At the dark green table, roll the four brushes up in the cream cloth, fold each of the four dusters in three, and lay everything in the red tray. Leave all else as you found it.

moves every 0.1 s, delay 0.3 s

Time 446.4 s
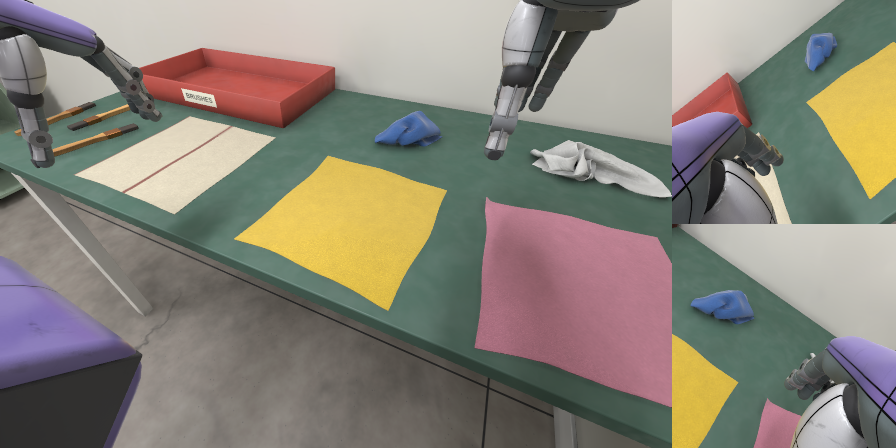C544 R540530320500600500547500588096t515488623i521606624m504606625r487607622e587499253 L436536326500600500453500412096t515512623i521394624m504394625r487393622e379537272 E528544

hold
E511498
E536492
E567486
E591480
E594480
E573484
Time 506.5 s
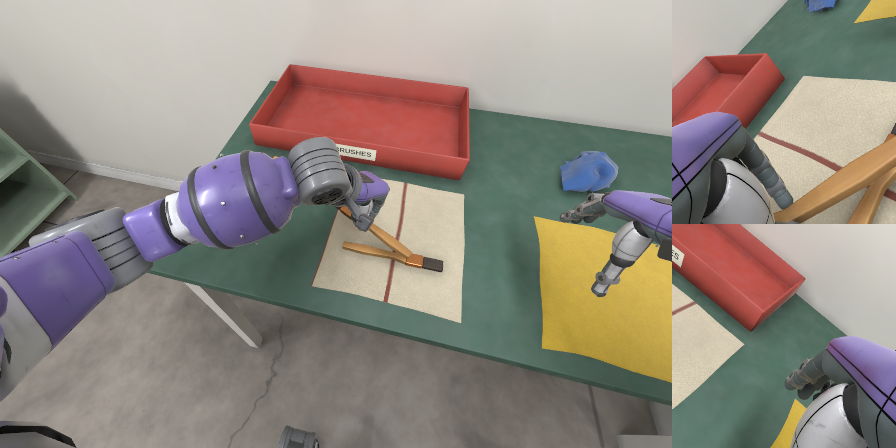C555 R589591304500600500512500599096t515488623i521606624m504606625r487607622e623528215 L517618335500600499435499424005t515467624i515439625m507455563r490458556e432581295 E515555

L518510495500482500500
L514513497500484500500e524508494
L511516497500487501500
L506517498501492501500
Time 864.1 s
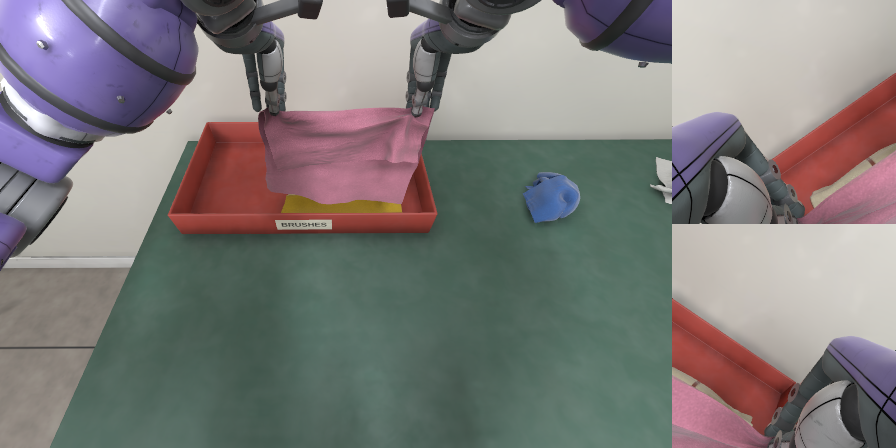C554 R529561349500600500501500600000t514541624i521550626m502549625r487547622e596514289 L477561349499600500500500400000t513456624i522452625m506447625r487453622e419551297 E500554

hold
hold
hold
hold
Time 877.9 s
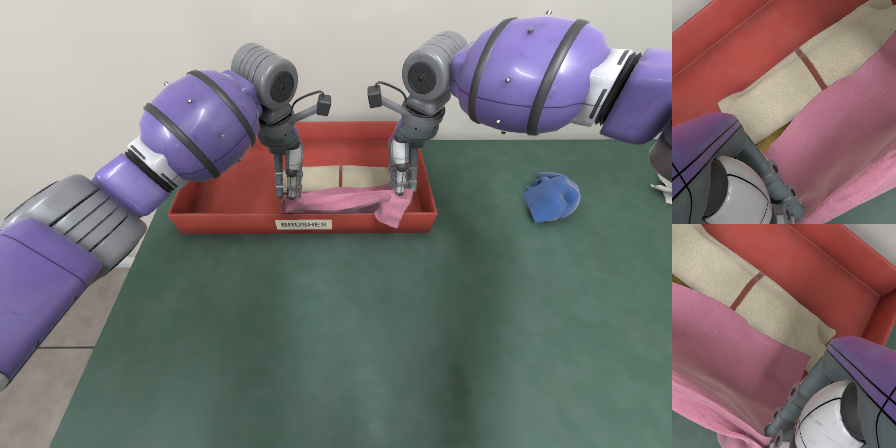C554 R529603348500584446500554584000t514543624i521551626m502550625r487547622e581534299 L478607347500584446500446416000t512454623i522452625m507445627r487453622e431564295 E500554

R500498500
hold
hold
hold
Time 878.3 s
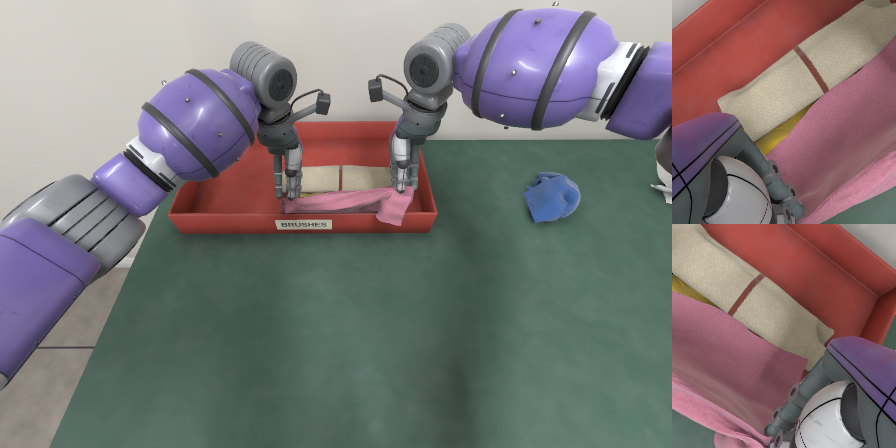C554 R529601347500584446500554584000t514543624i521551626m502550625r487547622e581533299 L478606347500584445500445416000t512454623i522452625m507445627r487453622e431564295 E500554

hold
R500504500501500501500
R500508501502500501500 L500500502502500501500
R500511504503500500500 L500501506504500501500
R500512508505500500500 L500501509506500500500
R500510512507500500500 L500501512507500500500
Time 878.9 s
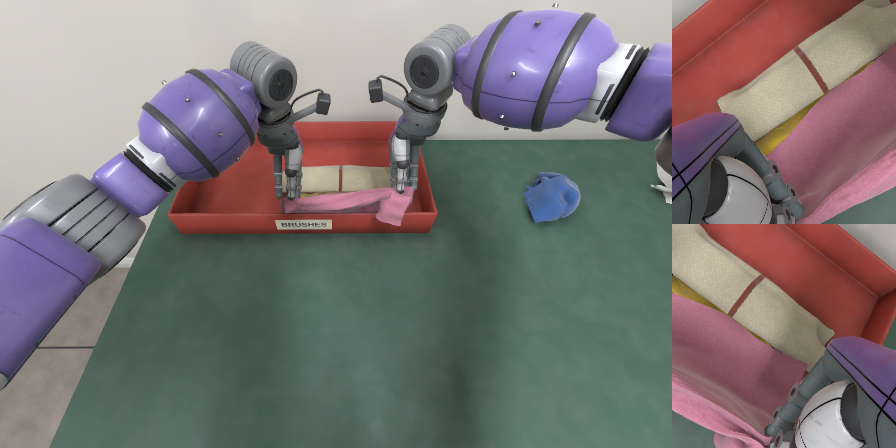C554 R529603348500585447499553585000t514543624i521551626m502550625r487547622e581534299 L479606347500584446500446416000t512454623i522452625m507445627r487453622e431564295 E500554

R500507515508500500500 L500501514507500500500
R499505516508500500500 L500503516508500500500
R500506515508500500500 L500506516508500500500
R500507514508500500500 L500508515508500500500e499499499
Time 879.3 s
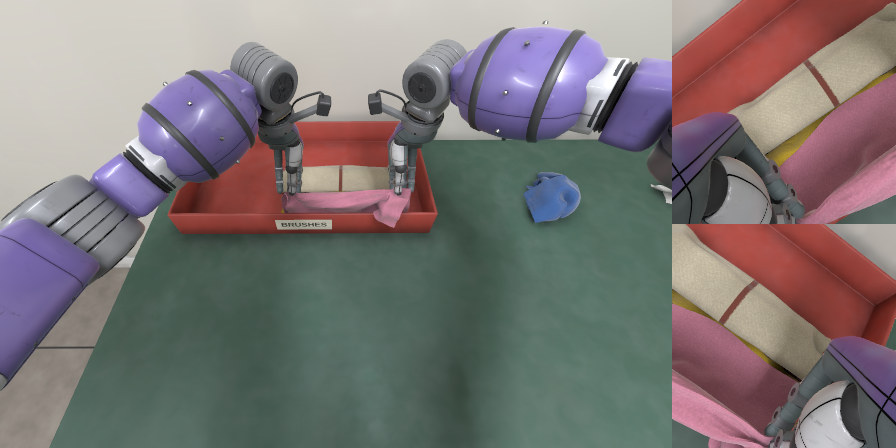C554 R529607352500589454499546589000t514543624i521551626m502550625r487547622e581536299 L479607352500589454500454411000t512455623i522452625m507445627r487453622e431564295 E500554

R500508514508500500500 L500509514508500500500
R500510514508500500500 L499510514508500500500
R500512513508500500500 L500512512507500500500
R500512511507500500500 L500512511508500500500
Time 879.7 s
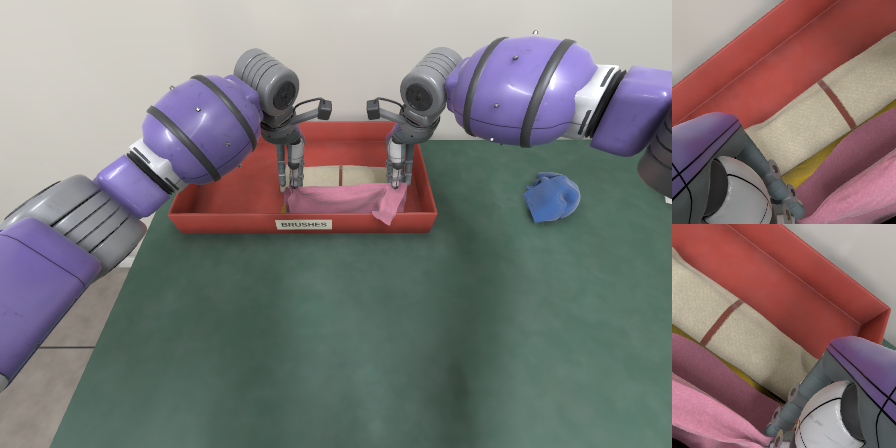C554 R529609358500593463499537593000t514542624i521551626m502550625r487547622e580537299 L479609358500593463500463407000t512455623i522452625m507445627r487453622e431564295 E500554

R500514510507500500500 L500513510508500500500
R500515509507500500500e498506500 L500515509507500500500
R499515508507500501500e498505500 L500515508506499500500
R499516507506500501500 L500516507506499500500
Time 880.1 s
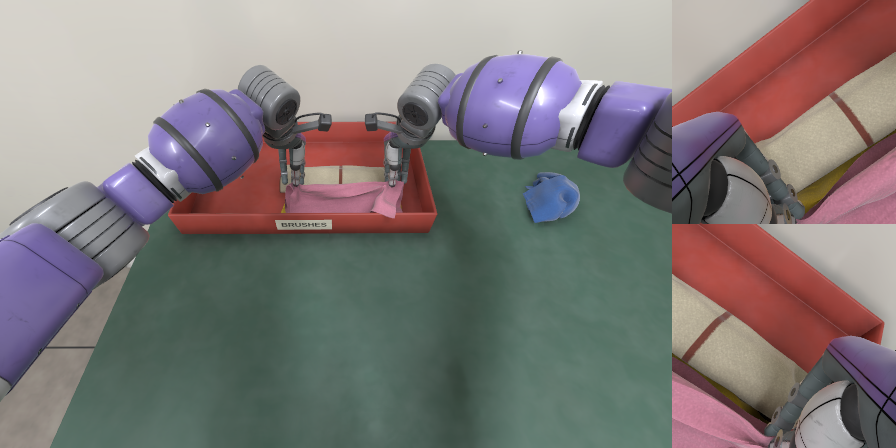C554 R529615365500597474499526597000t514542624i521551626m502550625r487547622e578541299 L478615364500597475500475403000t512455623i522452625m507445627r487453622e431566294 E500554

R500516505505500500500 L500516505505500500500
R500516503504500500500 L500517503504500500500
R500514502503500500500 L500514502503500500500
R500511501502501500500 L500511500502500500500
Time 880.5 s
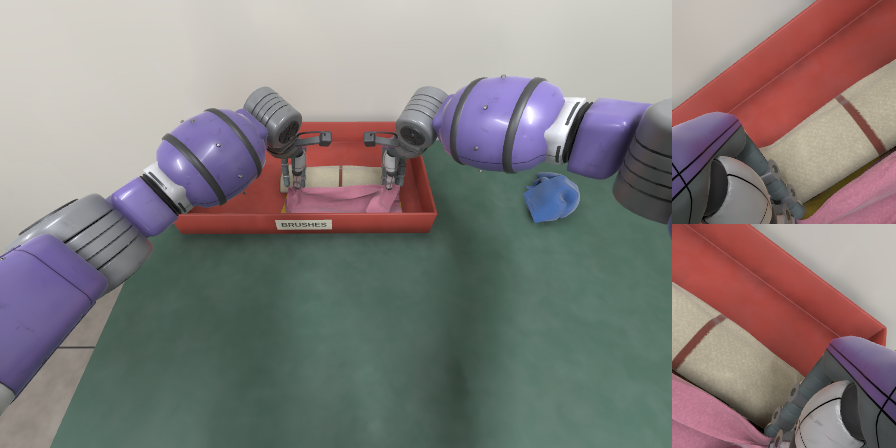C554 R529621367499598482499518598000t514542624i521551626m502550625r487547622e578543299 L478621367500598482501482402000t512455623i522452625m507445626r487453622e432568293 E500554

R500508500502500500500 L500508500502500500500
R500505500501500500500
hold
hold
